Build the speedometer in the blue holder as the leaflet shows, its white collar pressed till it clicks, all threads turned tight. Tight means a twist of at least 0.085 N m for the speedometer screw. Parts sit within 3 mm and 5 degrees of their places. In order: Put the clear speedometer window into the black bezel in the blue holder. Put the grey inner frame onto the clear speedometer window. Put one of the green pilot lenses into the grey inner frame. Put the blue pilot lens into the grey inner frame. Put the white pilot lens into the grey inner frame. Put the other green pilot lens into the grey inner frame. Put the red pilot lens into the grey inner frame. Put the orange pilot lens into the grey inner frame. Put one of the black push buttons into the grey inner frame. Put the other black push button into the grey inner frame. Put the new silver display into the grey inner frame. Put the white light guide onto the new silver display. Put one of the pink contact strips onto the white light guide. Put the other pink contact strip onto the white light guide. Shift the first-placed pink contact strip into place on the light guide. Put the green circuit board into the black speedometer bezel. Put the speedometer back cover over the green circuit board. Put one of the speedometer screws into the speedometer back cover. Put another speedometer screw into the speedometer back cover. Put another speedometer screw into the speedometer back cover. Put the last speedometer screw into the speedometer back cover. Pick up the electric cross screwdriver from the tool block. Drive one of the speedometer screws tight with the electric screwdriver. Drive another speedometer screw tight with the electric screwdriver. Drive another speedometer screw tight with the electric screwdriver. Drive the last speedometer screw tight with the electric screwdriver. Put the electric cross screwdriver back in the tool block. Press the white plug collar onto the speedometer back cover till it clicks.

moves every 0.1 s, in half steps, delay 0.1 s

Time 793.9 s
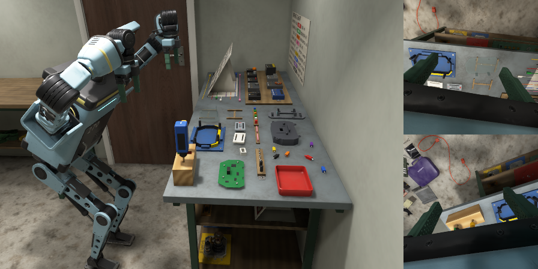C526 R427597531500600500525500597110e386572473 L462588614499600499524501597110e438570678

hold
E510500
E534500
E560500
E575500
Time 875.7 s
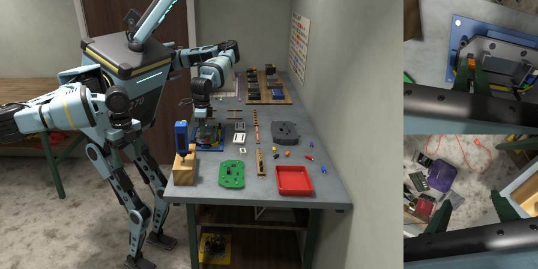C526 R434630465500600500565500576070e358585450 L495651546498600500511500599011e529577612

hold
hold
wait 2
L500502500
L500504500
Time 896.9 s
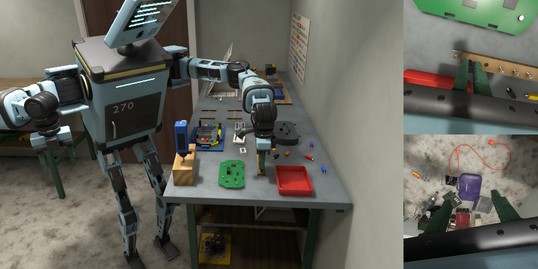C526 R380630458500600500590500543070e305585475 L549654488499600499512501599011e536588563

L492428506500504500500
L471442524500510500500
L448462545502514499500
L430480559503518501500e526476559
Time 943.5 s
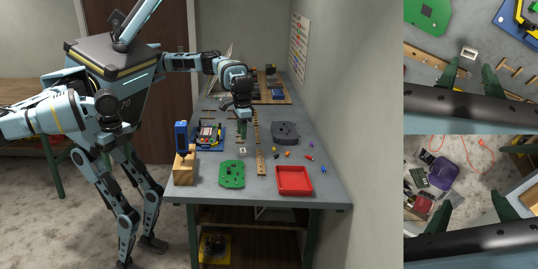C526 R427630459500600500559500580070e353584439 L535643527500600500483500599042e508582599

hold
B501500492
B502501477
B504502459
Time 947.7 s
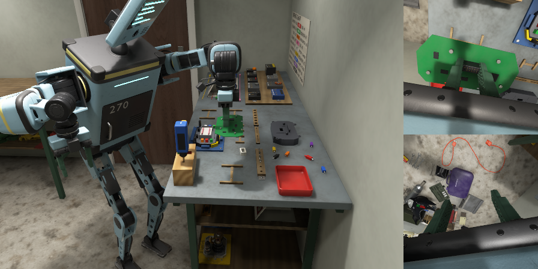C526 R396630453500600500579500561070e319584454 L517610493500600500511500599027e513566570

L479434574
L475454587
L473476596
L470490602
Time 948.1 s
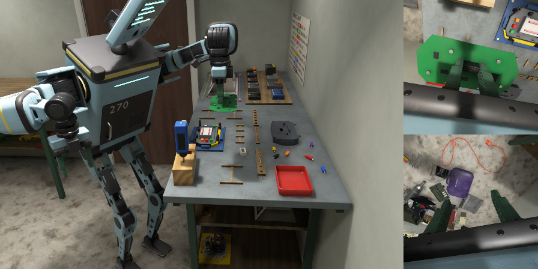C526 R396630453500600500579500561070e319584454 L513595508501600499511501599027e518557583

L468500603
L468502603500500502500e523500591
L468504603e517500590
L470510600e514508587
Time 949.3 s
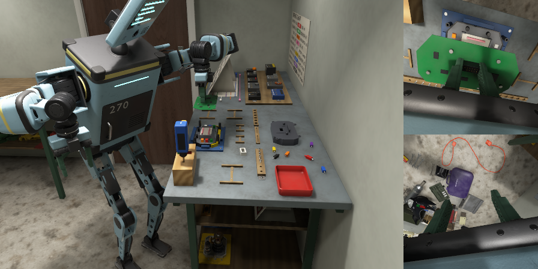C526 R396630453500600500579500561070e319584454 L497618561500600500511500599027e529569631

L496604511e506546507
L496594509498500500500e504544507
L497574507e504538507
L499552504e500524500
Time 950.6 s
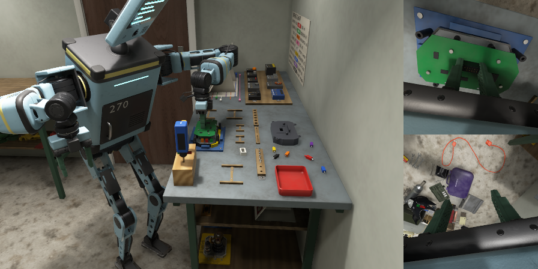C526 R396630453500600500579500561070e319584454 L496648564499600500512500599027e530583632

L500510500
L500510500
L500510500
L500510500
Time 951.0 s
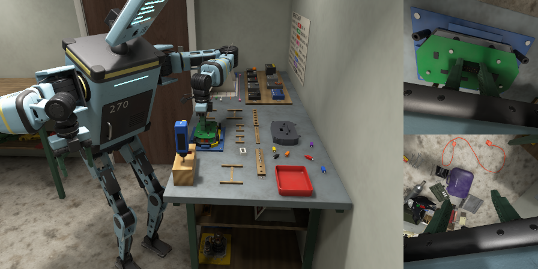C526 R396630453500600500579500561070e319584454 L496650564499600500512500599027e531584632

L500506500
hold
hold
L500502500498500502510
hold
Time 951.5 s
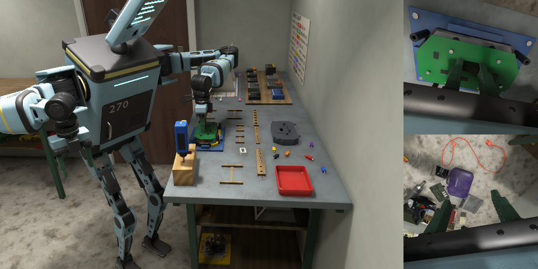C526 R396630453500600500579500561070e319584454 L496651564499600500512500599027e531584632

hold
hold
L502490500500494500500
L506472499500488500500
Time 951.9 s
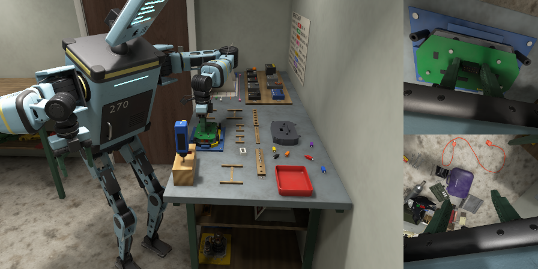C526 R396630453500600500579500561070e319584454 L496651564499600500512500599037e531584632

L522464499500472500500
L545468501500450502500
L566476501498436502500
L576486501498430502500e492494530
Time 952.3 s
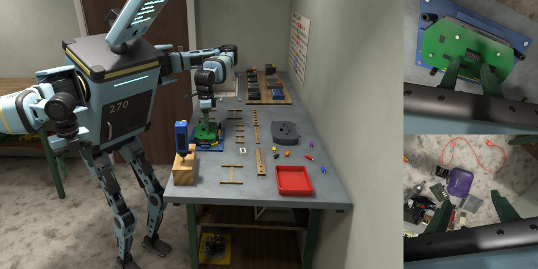C526 R396630453500600500579500561070e319584454 L501645564498600500490500600037e530582636

L578494500500428502533e494494522
L578496500500428502500
L580498500498428500500
L580500500498428500500
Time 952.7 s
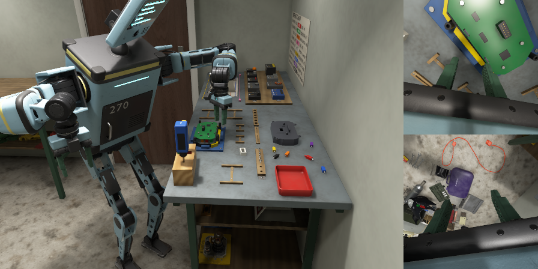C526 R396630453500600500579500561070e319584454 L517643564497600498441500580051e528582641

L580500500498428500500
L578500500498428500500
L578500500498428498500e500496500
L578500500498430498500e501496496
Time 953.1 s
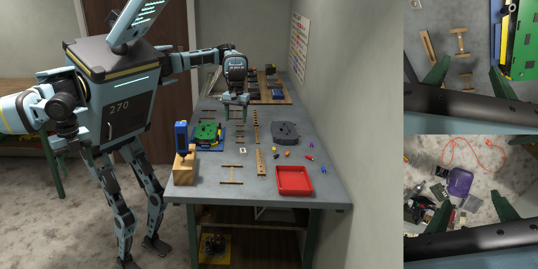C526 R396630453500600500579500561070e319584454 L535643564498600496407499538070e528583643

L579500498498430498500e502496491
L579500498496428499500
L580500500498428498500
L580500502498430498500
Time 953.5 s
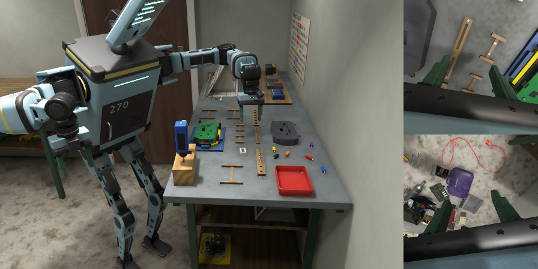C526 R396630453500600500579500561070e319584454 L552643564501600493401500484070e529582641

L580498500498430498500
L580500500498428498500
L578500500498428498500e508494461
L578502502499428496500
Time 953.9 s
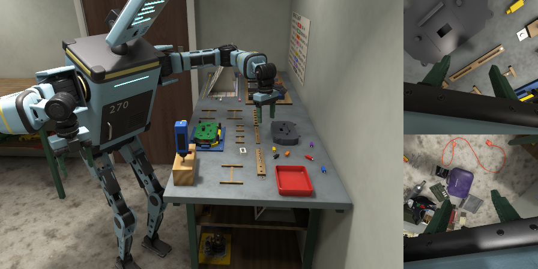C526 R396630453500600500579500561070e319584454 L571643564505600494428500431070e530582633

L580502502499430496500
L578506500499432496500
L566510501500440498500
L545514501500454498500
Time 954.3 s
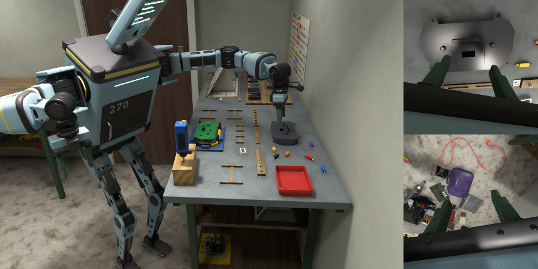C526 R396630453500600500579500561070e319584454 L586643564509600497467500406070e532583624

L525510501500472498500
L510504500
hold
hold
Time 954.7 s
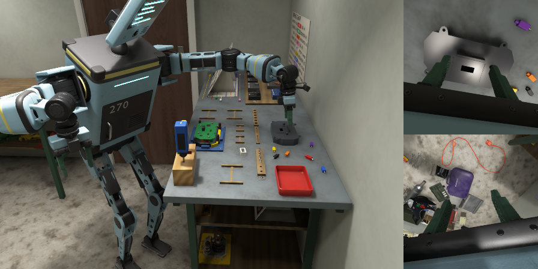C526 R396630453500600500579500561070e319584454 L593645564510599499490500401070e532584618

L502522498
L504542497
L504548499500502500500
L502540500
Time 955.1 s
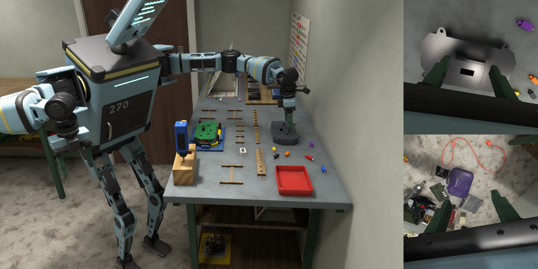C526 R396630453500600500579500561070e319584454 L593650564510599499489500401070e532586617

L500524500
hold
hold
L500500500500500500460
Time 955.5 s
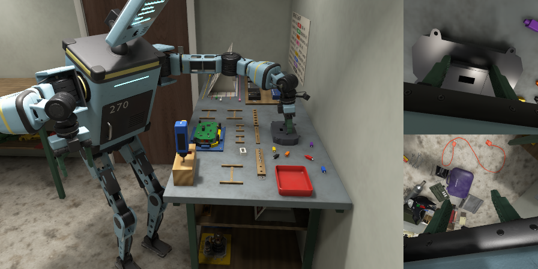C526 R396630453500600500579500561070e319584454 L594655564510599499489500401070e532589616

L500500500500500500460
L500500500500500500460
L500500500500500500490
L500500500500500500490
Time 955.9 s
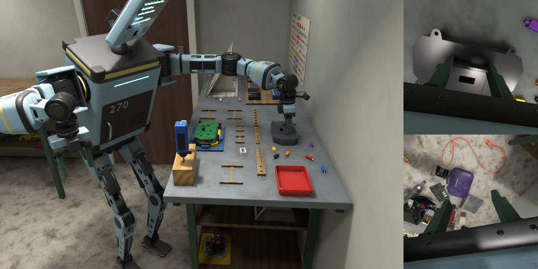C526 R396630453500600500579500561070e319584454 L594655564510599499489500401059e532589616

L500500500500500500490
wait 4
L500476500
L500448500
L500424500
L492418500
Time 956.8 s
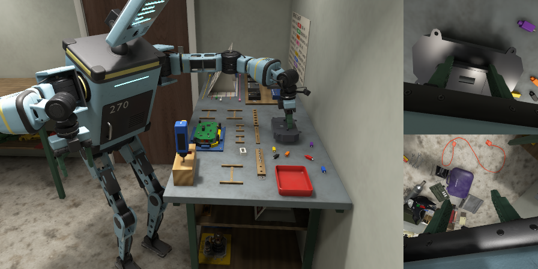C526 R396630453500600500579500561070e319584454 L594646564510599499489500401059e532585617

L467432499
L439456501e497472552
L416476501e494478560
L400486500
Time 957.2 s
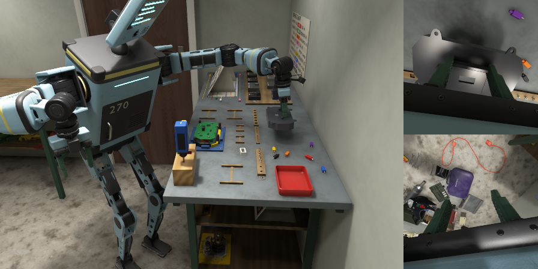C526 R396630453500600500579500561070e319584454 L585636564511599499489500401059e531580624

L395494497
L393500498
L393502498
L394500500
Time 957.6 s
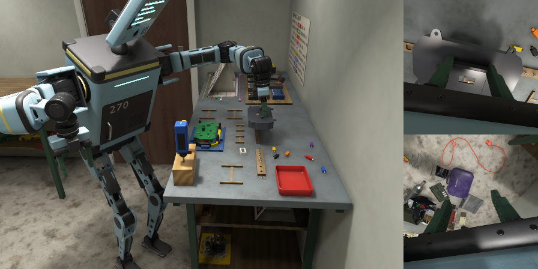C526 R396630453500600500579500561070e319584454 L562634564511599499489500401059e530578635

L394500500
L393500498
L395502497e497490507
L395502497
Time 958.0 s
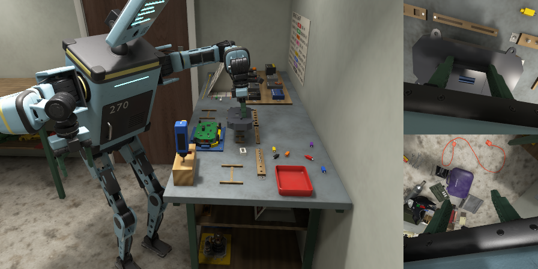C526 R396630453500600500579500561070e319584454 L537634563510599499489500401059e528578641

L393502498
L393504498501500504500
L397510497
L405518497
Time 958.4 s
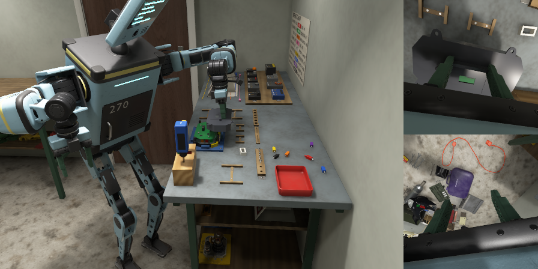C526 R396630453500600500579500561070e319584454 L517635563509600499489500401059e528577639

L432526498
L461528498
L484518499
hold
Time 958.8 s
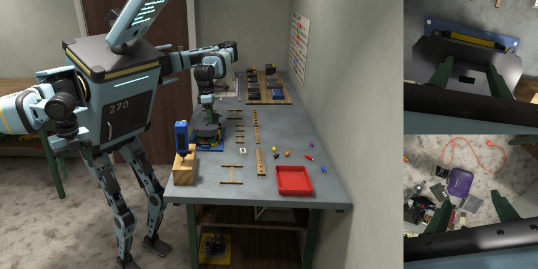C526 R396630453500600500579500561070e319584454 L504640563509600499489500401059e530579634

hold
hold
L500500500
Le500494502
L498504500500502500500
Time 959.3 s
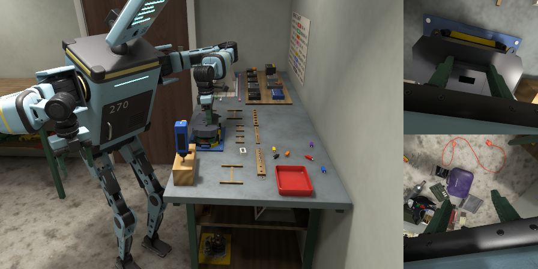C526 R396630453500600500579500561070e319584454 L504640563509600499489500401059e530578634

L498506500
L500508500
L500512500
L500510500
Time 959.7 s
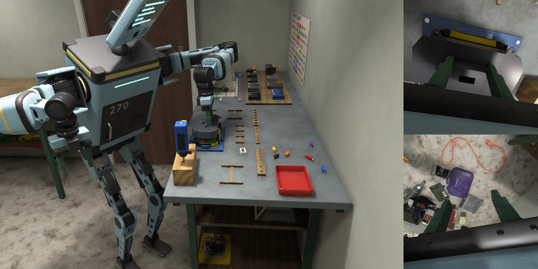C526 R396630453500600500579500561070e319585454 L504642563509600499488500401059e530579633

L500510500
L500510500
L500510500
L500510500
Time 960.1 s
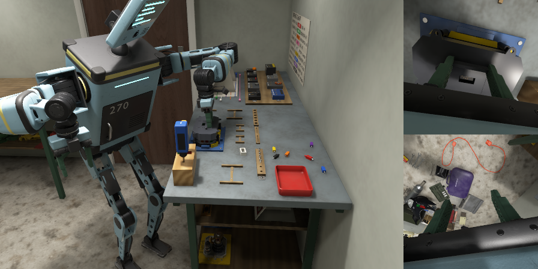C526 R396630453500600500579500561070e319585454 L504644563509600499488500401059e530580633

L500510500
L500510500
L500510500
L500510500
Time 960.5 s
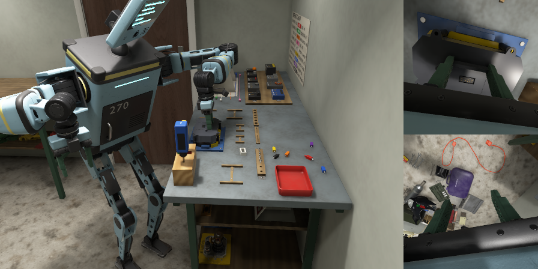C526 R396630453500600500579500561070e319585454 L504647563509600499488500401059e530581633

L500510500
L500508500
hold
hold
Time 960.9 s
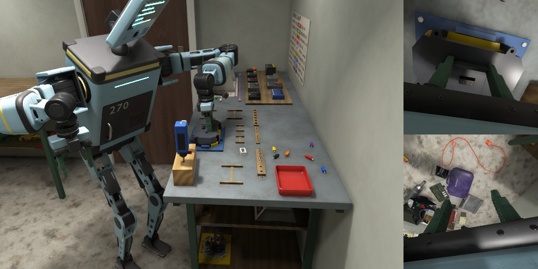C526 R396630453500600500579500561070e319585454 L504649563509600499488500401059e530582633

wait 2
L500502500500500502510
L500502500500500502508
L500500500500500500500
hold
